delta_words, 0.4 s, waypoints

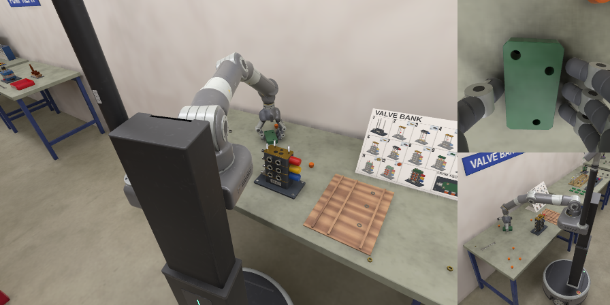R 136 840 1288, 3 100 0, 100 -3 7, 67, tips 0 -47 176, 30 44 178, 0 44 178, -30 44 178. Base. Camera 860, -7 59 81, 99 12 0

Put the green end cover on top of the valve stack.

R right 0 tipaway 0 close 13t500504500i500492500m500492500r500492500 B500500500
